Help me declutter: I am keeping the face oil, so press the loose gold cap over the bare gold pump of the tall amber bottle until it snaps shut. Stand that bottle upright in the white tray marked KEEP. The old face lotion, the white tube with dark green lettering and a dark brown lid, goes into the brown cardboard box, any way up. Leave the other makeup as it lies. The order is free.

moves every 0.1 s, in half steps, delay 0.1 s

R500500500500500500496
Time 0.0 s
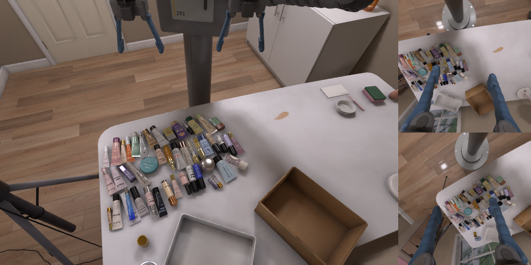C555 R446608413500600500600500496124e370564443 L529604408500600500600500497124e609565416

R500508500504508500500
R498518498508518499488
R498536496518536498500
R497550492526554495480
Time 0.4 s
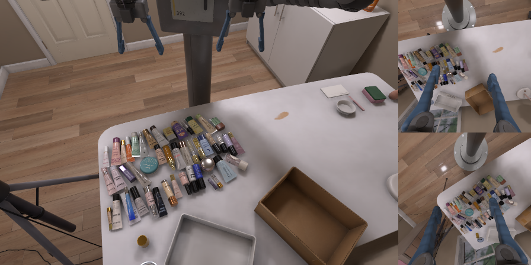C555 R445610413501600504599500487114e370566442 L529604408500600500600500497124e609565416

R497562490529566492500
R497566490531572488492
R497568490528574484500
R499568490528574481492e472606519
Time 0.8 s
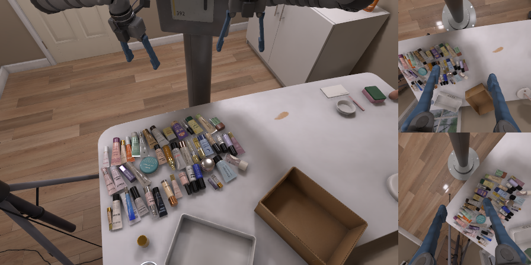C555 R445620412510598518589500454096e370574441 L529604408500600500600500497124e609565416

R499568488526574479500e470612532
R499568488523572475492
R498568486521572473500
R498568486519574472492
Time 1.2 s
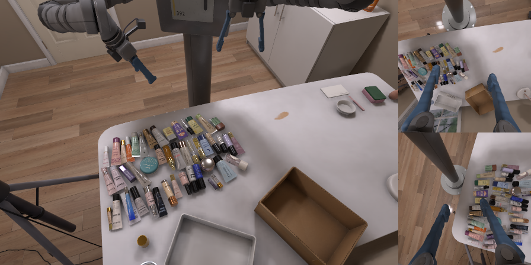C555 R445631410531592524561500421080e365592445 L529605408500600500600500497124e609565416

R500568484514574468500
R498568482510574467492
R498566482506574467500
R498566482504574465492
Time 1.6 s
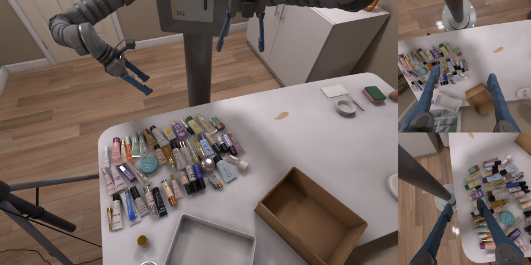C555 R445643407556582512522500403065e358610459 L529604408500600500600500497124e609565416

R498564480500574466500
R496566480496574464492
R495564478492574467500e490570636
R493566479488574467492
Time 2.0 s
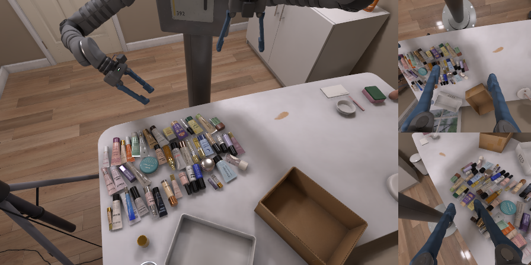C555 R444654403570569485479500402049e354624479 L529605408500600500600500497124e609565416

R493564479484574468500
R492564481482574470494
R494566483479572472500
R494570485477566477500
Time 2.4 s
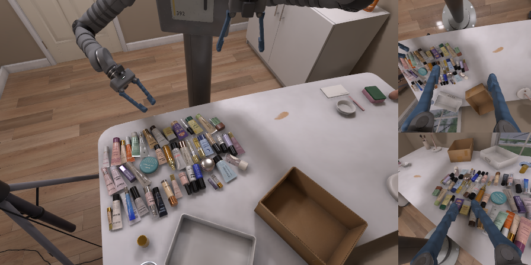C555 R443665400567554450440500420035e355635501 L529605408500600500600500497124e609565416

R495584489482550482500
R495604493489530491500
R495604495
R500586498
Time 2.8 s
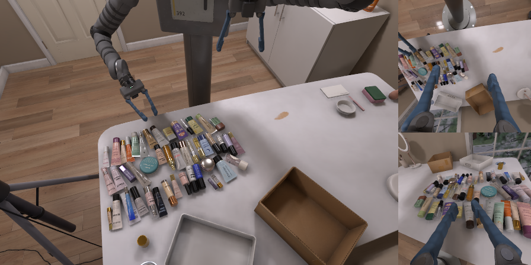C555 R442680398556542429421501439035e365648517 L529604408500600500600500497124e609565416

R500554500
R500528500
hold
hold
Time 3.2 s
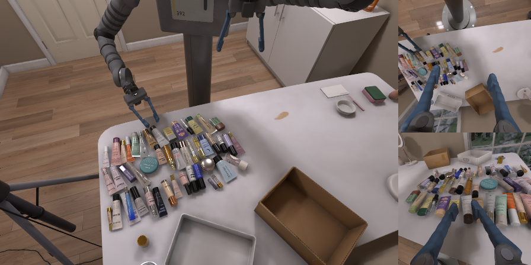C555 R442689398555542428420500439035e369651519 L529605408500600500600500497124e609565416

hold
R500500500
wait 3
R500504500500502500500
R502510500
R502514500
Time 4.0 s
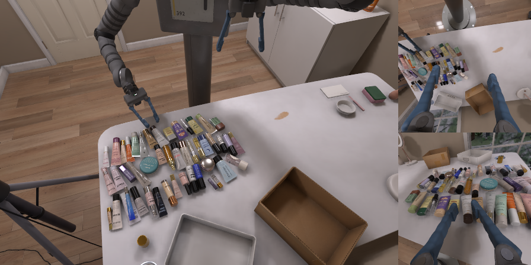C555 R442689397555542428420500440035e369652519 L529604408500600500600500497124e609565416

R502514500
R500514500500502500500
R500514500
R500514500
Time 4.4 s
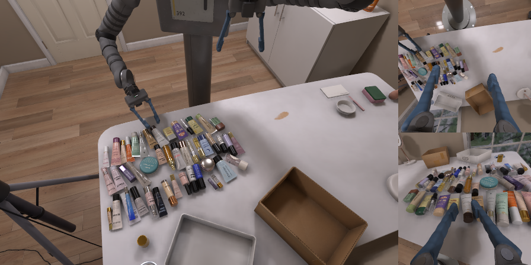C555 R442692397554542427420500440035e371653519 L529604408500600500600500497124e609565416

R500514500
R502512500
R502512502
R502510502
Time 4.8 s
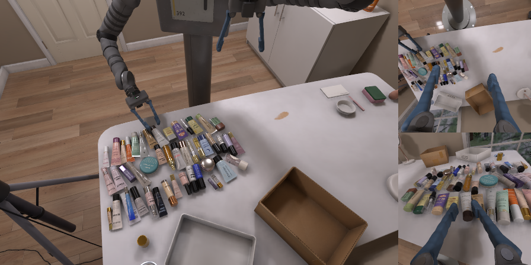C555 R442694397554542427419500441035e371654519 L529604408500600500600500497124e609565416

R504510503
R504510503
R504510503
R502512502
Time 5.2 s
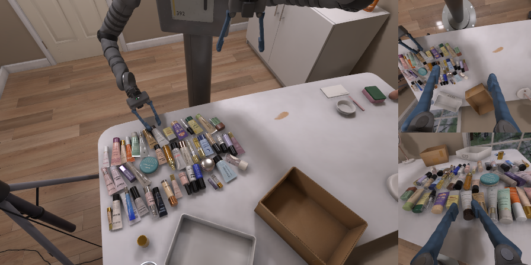C555 R443696398554542427419500441035e372654520 L529604408500600500600500497124e609565416

R502512500
R500512500
R500512500
R500514500
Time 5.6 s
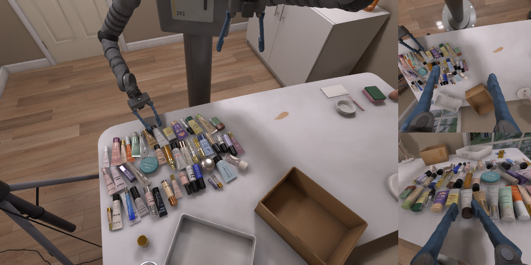C555 R443698398554542427419500441035e372655519 L529604408500600500600500497124e609565416

R500516500
R500514500
R500512500
R500508500
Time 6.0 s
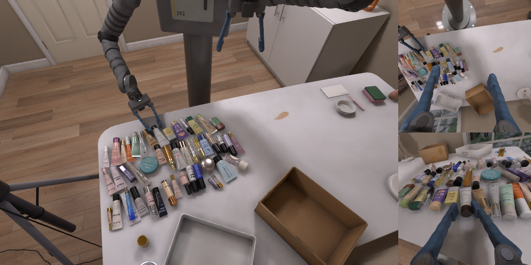C555 R443700398554542427419500441035e372655519 L529604408500600500600500497124e609565416

hold
hold
hold
R500500500500500500465
hold
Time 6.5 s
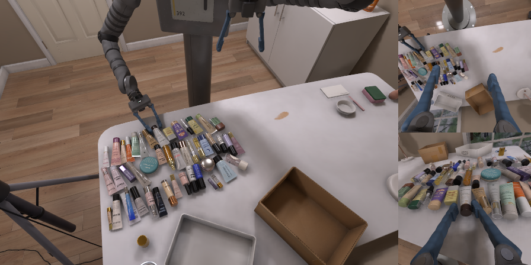C555 R443701398554542427419500441035e372655519 L529604408500600500600500497124e609565416

hold
hold
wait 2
R498484500
R498464500
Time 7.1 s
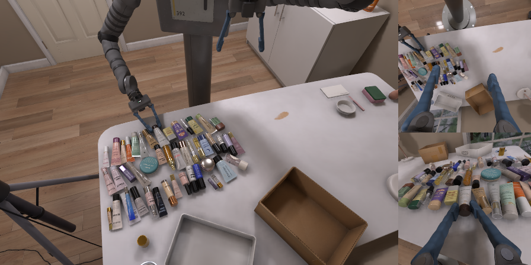C555 R443701398554542427419500441028e372655519 L529604408500600500600500497124e609565416

R500436500
R502418500
R502418498
R500434498
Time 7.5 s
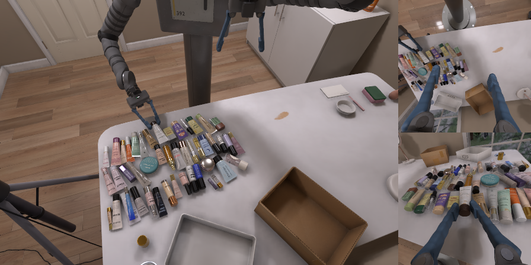C555 R443692398554542427419500441028e372654520 L529604408500600500600500497124e609565416

R500460500
R500480500
hold
hold
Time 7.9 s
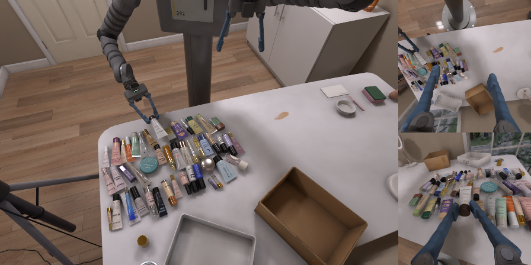C555 R443684398554542427419500441028e371653521 L529605408500600500600500497124e609565416

hold
hold
R498498486498500504500
R496496468497500508500
R493494440496498517500e503510441
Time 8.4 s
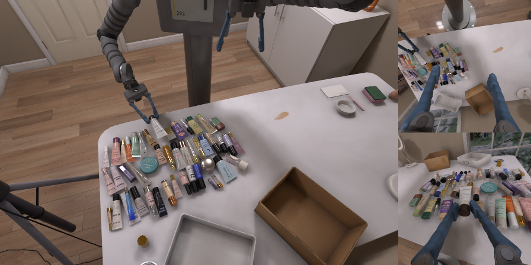C555 R443684398553542427419500441028e371654520 L529604408500600500600500497124e609565416

R490490417493498523500e504512419
R488488399491498527500
R487486393491498529500
R487486391492498531500
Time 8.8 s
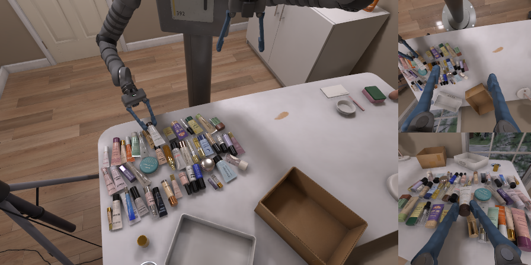C555 R442682385549546426421488440028e372656508 L529604408500600500600500497124e608565416

R487486391492498531500
R485486389490498531500
R485486389490498531500
R485486389490498531500
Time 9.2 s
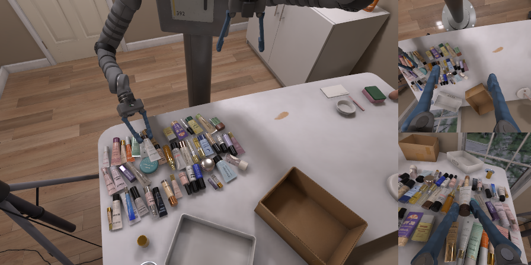C555 R440680367542550424426471440028e375656490 L529604408500600500600500497124e608565416

R487486393490498531500
R487486395490498531500
R488488399492498531500
R486490403492498531500
